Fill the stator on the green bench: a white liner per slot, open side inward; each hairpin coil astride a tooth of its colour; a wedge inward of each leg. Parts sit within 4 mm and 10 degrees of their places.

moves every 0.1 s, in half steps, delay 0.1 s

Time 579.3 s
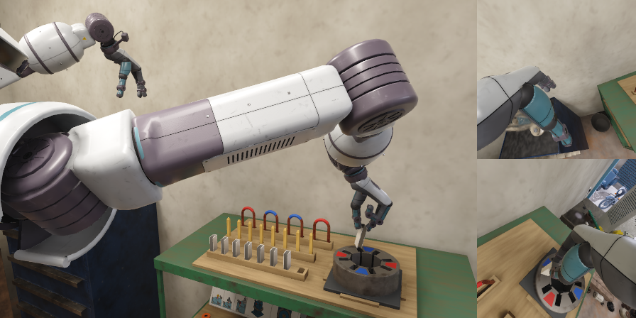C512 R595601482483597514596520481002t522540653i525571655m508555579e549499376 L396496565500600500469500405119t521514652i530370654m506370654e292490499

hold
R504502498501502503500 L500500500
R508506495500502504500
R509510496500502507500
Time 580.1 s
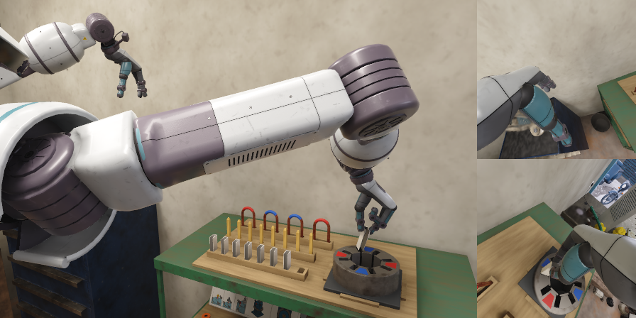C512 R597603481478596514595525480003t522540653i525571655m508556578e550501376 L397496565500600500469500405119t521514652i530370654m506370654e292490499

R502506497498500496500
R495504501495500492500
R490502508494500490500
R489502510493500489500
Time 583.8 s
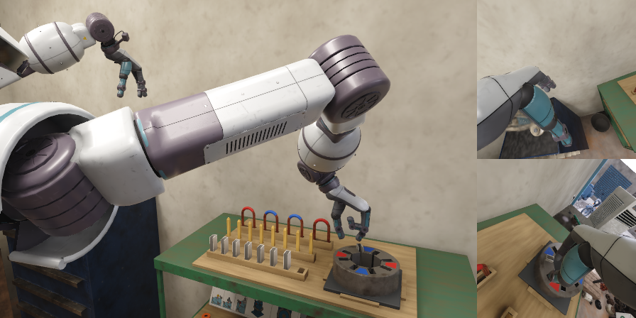C512 R578608482498600502595502468016t522532653i523584655m509555591e544494392 L396496565500600500469500405119t521514652i530370654m506370654e292490499

R377506496498522499500m500500502
R376508494498522499500
R376506494497522501500
R381506492499522502500
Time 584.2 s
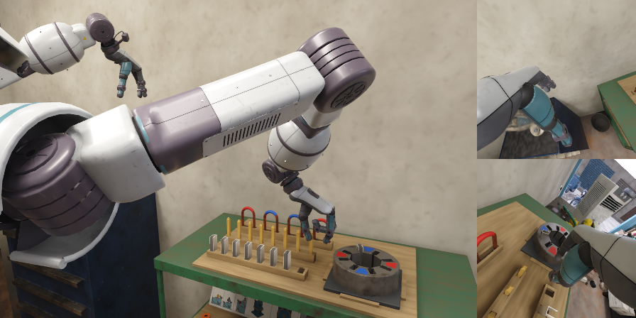C512 R552609481500600502588501453016t522532653i523584655m509555593e540490400 L397496565500600500469500405119t521514652i530370654m506370654e292490499

R396508494499518502500
R416514497499514502500
R450520498499510502500
R481524500
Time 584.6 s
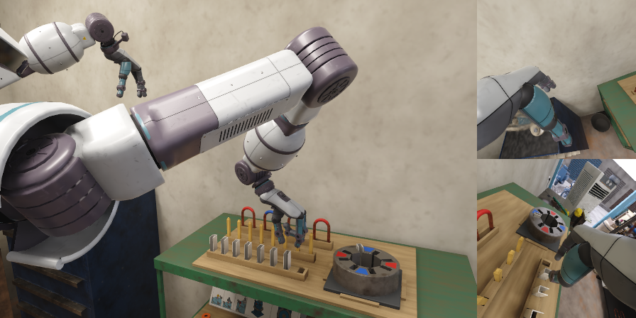C512 R534612480501600502583501444016t522532653i523584655m509555593e537489409 L396496565500600500469500405119t521514652i530370654m506370654e292490499

R498516499
R501506498
hold
hold
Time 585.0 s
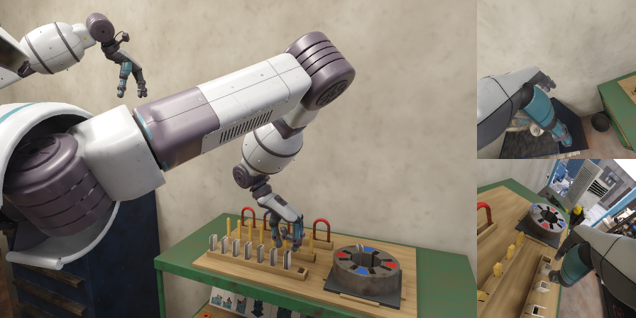C512 R534614480500600502583501444016t522532653i523584655m509555593e537490409 L397496565500600500469500405119t521514652i530370654m506370654e292490499

hold
hold
R501518505498500499500t500501500i500498500
R504534509t500504500i501495500
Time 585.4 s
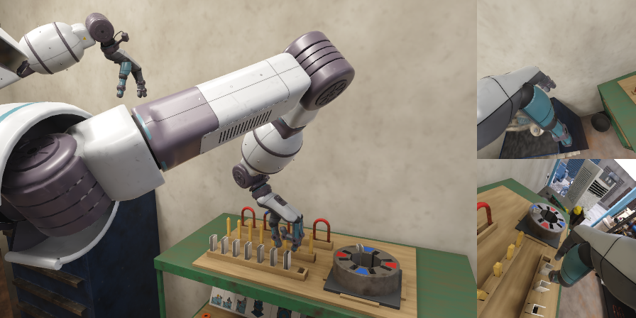C512 R534615480500600502583501444016t522532653i523584655m509555593e536491411 L396496565500600500469500405119t521514652i530370654m506370654e292490499

R503534507
R502522504t499504500i500495500
R500510500t499504500i500495500
R499504497i500495500
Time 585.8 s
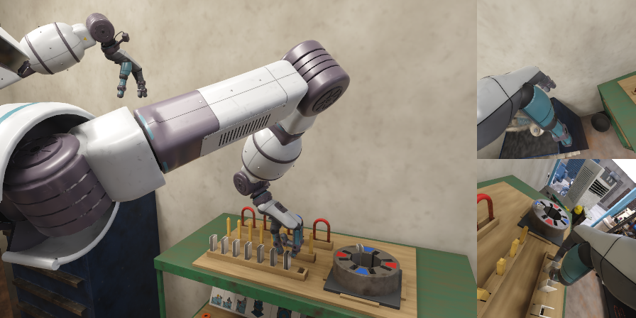C512 R534621481500600501583500444008t521537653i523577655m509555593e536493414 L397496566500600500469500405119t521514652i530370654m506370654e292490499

Rt500504500i501495500
Rt500504500i500495500
Rt500504500i500495500
R502494501t500501499i500498499
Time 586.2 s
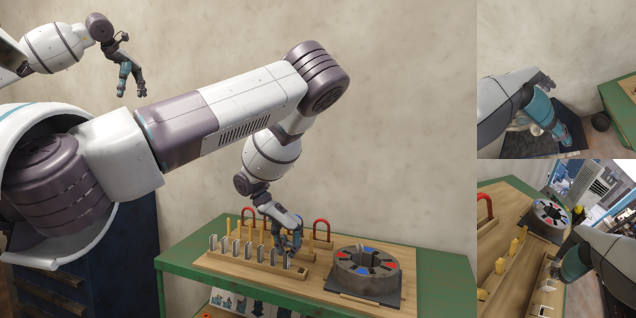C512 R534620481500600501583500444003t521540653i524573656m509555593e536493414 L396496565500600500469500405119t521514652i530370654m506370654e292490499

R500476500t501504499i501495498m500500498
R504454500500498500500t501508498i501492497m500499496
R525436501499484502500t501509497i501491497
R549430499499466506500t501509497m500500496
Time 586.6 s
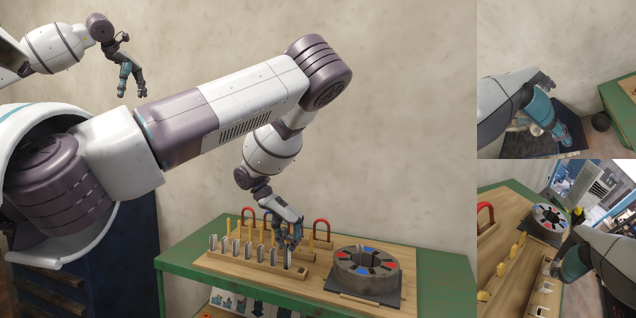C512 R537612481500600501585501448001t521541653i524572655m509554590e537489408 L396496566500600500469500405119t521514652i530370654m506370654e292490499

R580444499501446510500i502491497m500500496
R604462497502432513500t501509498m500500496
R614472496503426514500m500500496e547534363
R615474499506426513500
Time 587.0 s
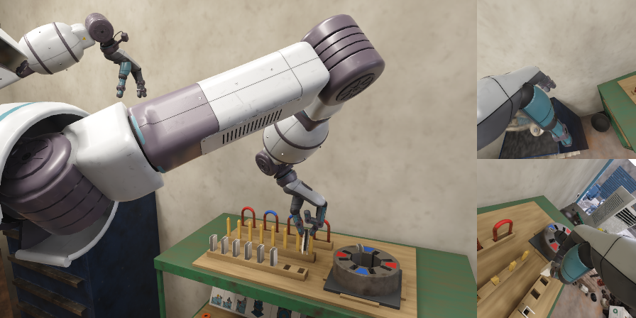C512 R556602481490600499599510492001t521541653i525572655m509554585e545489383 L396496565500600500469500405119t521514652i530370654m506370654e292490499

R608476499509432512500m500500496
R596478499512436512500e520540405
R585486502512442512500m500500497e514540429
R578498502511450509500m500501497
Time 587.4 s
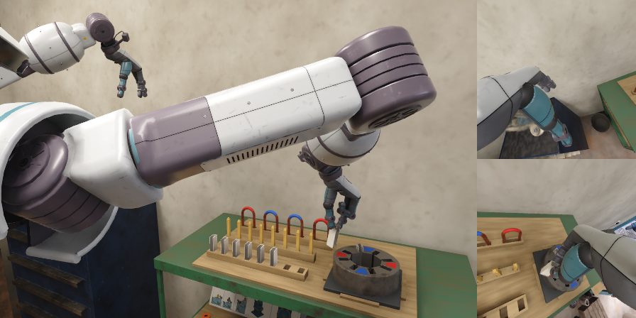C512 R577597481482598498590518540001t521541653i525572655m509554581e550498363 L396495565500600500469500405119t521514652i530370654m506370654e292490499

R556516500509466505500
R526524499505484503500
R507522500
R499510502
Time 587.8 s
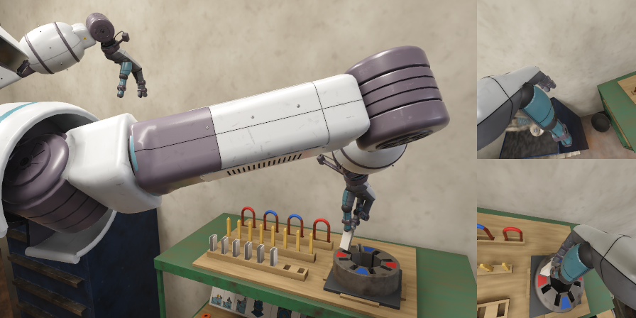C512 R584601481479598498582519555001t521541653i525572655m509555579e551503361 L397496565500600500469500405119t521514652i530370654m506370654e292490499

hold
hold
hold
hold
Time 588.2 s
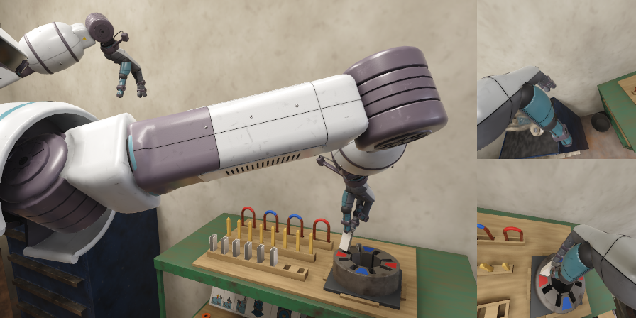C512 R584601481479598499582518555001t521541653i525572655m509555579e551503361 L396496565500600500469500405119t521514652i530370654m506370654e292490499

hold
hold
R503500499
R505504499499500502500
R508506498500502504500
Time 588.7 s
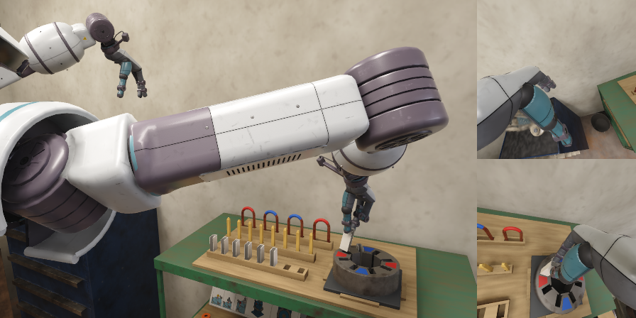C512 R584601481479598499582518554001t521541653i525572655m509555579e551503361 L396496565500600500469500405119t521514652i530370654m506370654e292490499

R510506499
R512506500t502509498m500501500
R509506501
R510506499
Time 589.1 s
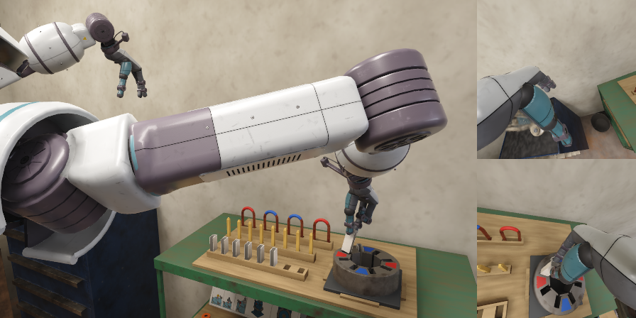C512 R587603481477597499582520554002t521541653i525572655m509556578e551504362 L397496565500600500469500405119t521514652i530370654m506370654e292490499

R504506498499500497500
R496504500500500493500
R488504500502500489500
R487504499503500488500
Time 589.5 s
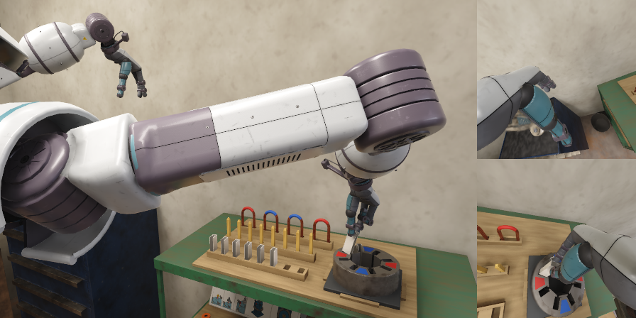C512 R587604481480598499583517554002t522542653i525572655m509556579e551504362 L396496565500600500469500405119t521514652i530370654m506370654e292490499

R489502498502500489500
R494500499501500494500
R498500499
hold
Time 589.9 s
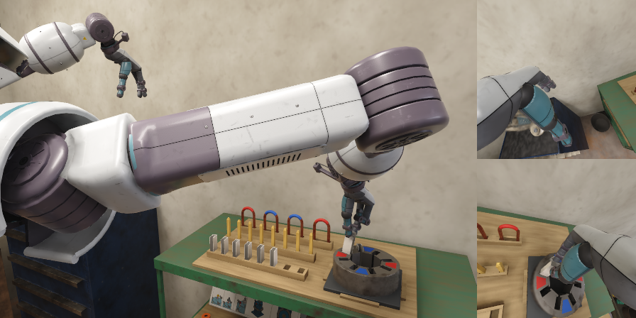C512 R585604480486599500584511554002t522542653i525572655m509556579e551504360 L396496565500600500469500405119t521514652i530370654m506370654e292490499

hold
R488510500502500489500
R478518498504500477500
R480528498505500480500
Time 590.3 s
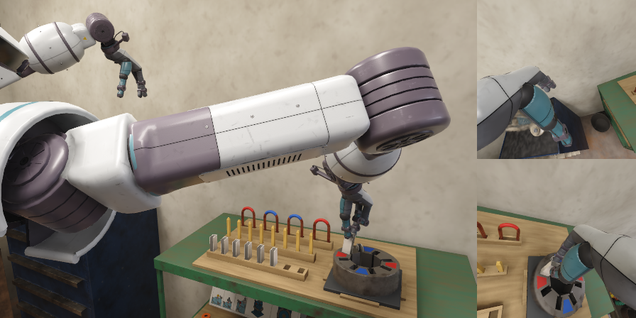C512 R583607480496600502584502554002t522542653i525572655m509556579e551504360 L396496565500600500469500405119t521514652i530370654m506370654e292490499

R490536501502500489500
R497542501
R499540502
R500528500
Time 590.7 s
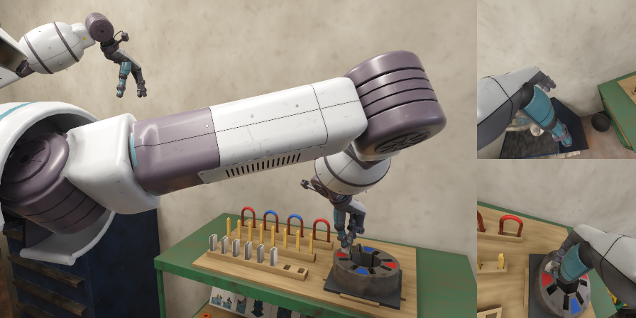C512 R582615480499600502584500554002t522542653i525572655m509556579e552505363 L397496565500600500469500405119t521514652i530370654m506370654e292490499

R501514498
R500504500
hold
hold
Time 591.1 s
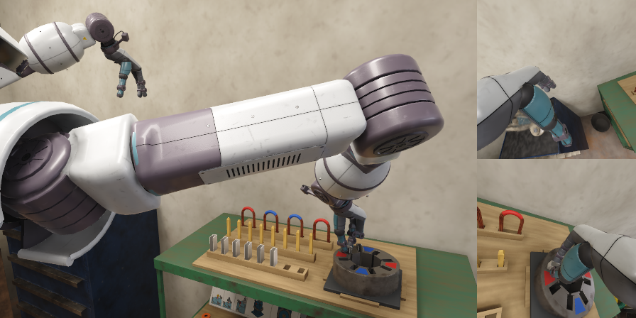C512 R582616480499600502584500554002t522542653i525572655m509556579e552506364 L396495565500600500469500405119t521514652i530370654m506370654e292490499

hold
Rt501504499i500496499
R500502500t500501500i500501500
Rt500499500
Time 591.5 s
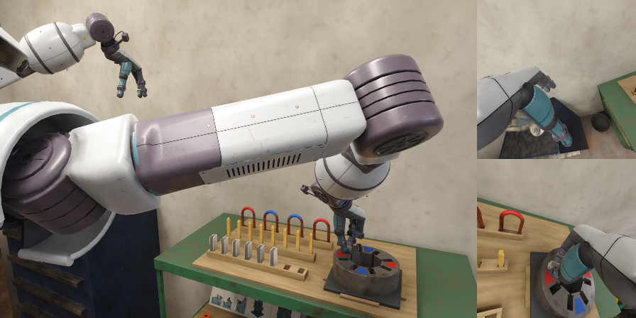C512 R582617480499600502584500554003t522541653i525573655m509556579e552506364 L396496565500600500469500405119t521514652i530370654m506370654e292490499

hold
Rt500499500i500501500
Rt500499500
Rt500495500i499505500m500500501
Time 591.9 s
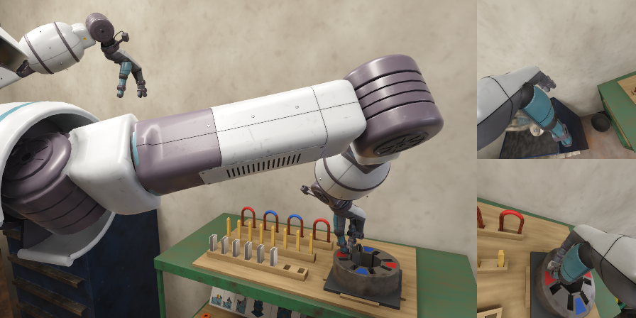C512 R582617480499600502584500554005t521539653i525574655m509556579e552506364 L396496565500600500469500405119t521514652i530370654m506370654e292490499

Rt500490500i498509500m500501504
R500498500t500493500m500498508
R500494500t500497500m500498510
R498478499m500499506
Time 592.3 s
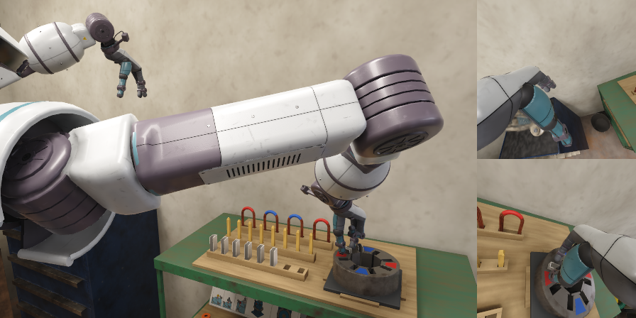C512 R582616480499600502584500554016t521532653i523583655m509554586e552506364 L396496565500600500469500405119t521514652i530370654m506370654e292490499

R490462501500506500500i500501500m500501504
R456460504500526500500m500500503
R419470508500546500500m500500503
R392486513498560499500
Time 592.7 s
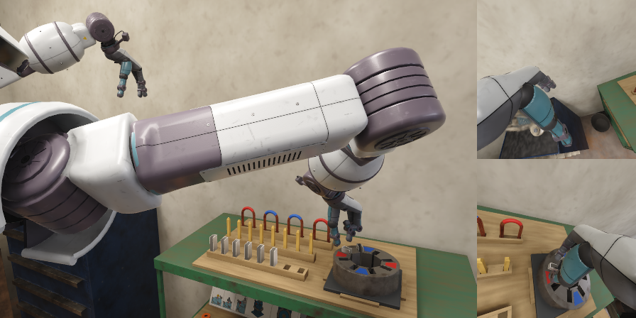C512 R570608481499600503595500532016t521532653i523584655m509555591e551501366 L397495565500600500469500405119t521514652i530370654m506370654e292490499

R380500515497566501500m500500502
R375506514497568501500
R379508512496570500500
R380508510496570500500
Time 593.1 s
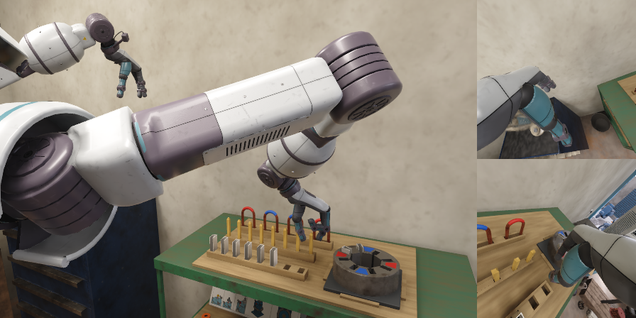C512 R548609483500600503599500488016t521532653i523584655m509554593e545493391 L396496566500600500469500405119t521514652i530370654m506370654e292490499

R382508511497566501500
R396510510497558501500
R417514506496546502500
R451520504496528502500
